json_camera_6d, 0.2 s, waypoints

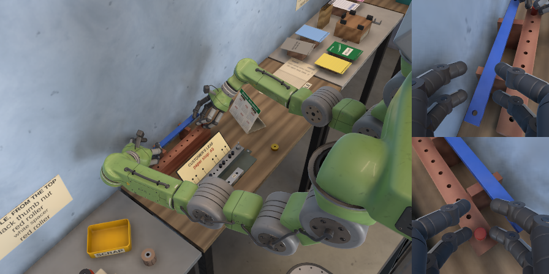R -20 -61 1384, -64 66 39, -32 -69 65, 21, tips 18 -18 147, 18 19 146, -18 18 147, -18 -18 147. L -194 36 1265, 22 -22 95, 93 33 -14, 30, tips 18 23 147, 18 -23 147, -18 -23 147, -18 23 147. Base. Camera 1078, -5 -67 -74
{"right": {"position": [-0.020, -0.061, 1.384], "rotation": [-0.703, -0.289, -0.650, -0.319, -0.689, 0.651], "gripper": 0.021, "thumb": [0.018, -0.018, 0.147], "index": [0.018, 0.019, 0.146], "middle": [-0.018, 0.018, 0.147], "ring": [-0.018, -0.018, 0.147]}, "left": {"position": [-0.194, 0.036, 1.265], "rotation": [0.285, -0.918, -0.276, 0.934, 0.331, -0.136], "gripper": 0.030, "thumb": [0.018, 0.023, 0.147], "index": [0.018, -0.023, 0.147], "middle": [-0.018, -0.023, 0.147], "ring": [-0.018, 0.023, 0.147]}, "base": [0.000, 0.000, 0.000]}

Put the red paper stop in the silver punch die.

{"right": {"position": [-0.020, -0.058, 1.388], "rotation": [-0.704, -0.288, -0.649, -0.318, -0.689, 0.651], "gripper": 0.012, "thumb": [0.018, -0.013, 0.147], "index": [0.018, 0.014, 0.146], "middle": [-0.018, 0.012, 0.147], "ring": [-0.018, -0.013, 0.147]}, "left": {"position": [-0.194, 0.036, 1.265], "rotation": [0.285, -0.918, -0.276, 0.934, 0.330, -0.136], "gripper": 0.030, "thumb": [0.018, 0.023, 0.147], "index": [0.018, -0.023, 0.147], "middle": [-0.018, -0.023, 0.146], "ring": [-0.018, 0.023, 0.146]}, "base": [0.000, 0.000, 0.000]}
